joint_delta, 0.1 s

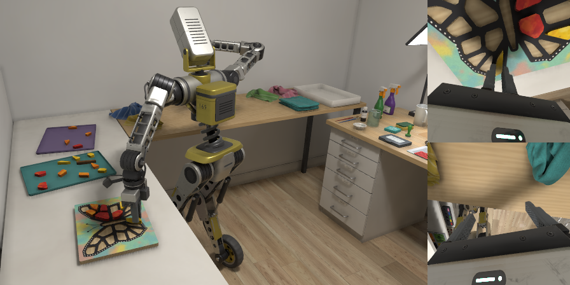R joints -8 110 27 121 -64 95 -142, 321 -337 257, 0 0 -100, 0 -100 0, 110. L joints 60 146 -139 72 151 -48 -79, -260 606 47, 0 0 -100, 54 -84 0, 14. Torso joints 393. Base. Camera -1119 1179 750, 62 -68 -39, -74 -67 1

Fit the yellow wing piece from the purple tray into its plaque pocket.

L514499500497484503510495
